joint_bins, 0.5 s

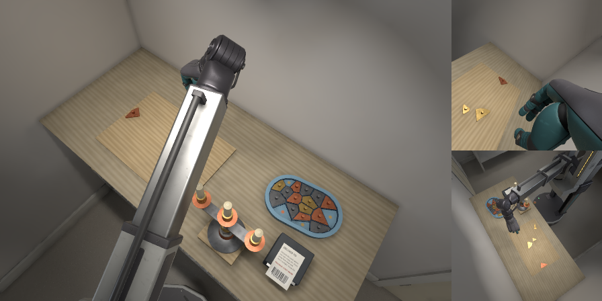R joints -27 108 274 34 -91 -62, 670 437 362, 1 0 -100, -7 100 0, 20, tips 15 30 122, 24 65 123, 7 66 123, -8 31 78, -18 32 71. Torso joints 695. Base. Camera 375 -21 971, 33 36 -87, 74 -67 1

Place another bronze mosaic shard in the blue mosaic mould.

128 128 128 128 128 128 55 128 128 128 128 128 128 128 128 128 128 128 128 128 128 128 128 104 193 129
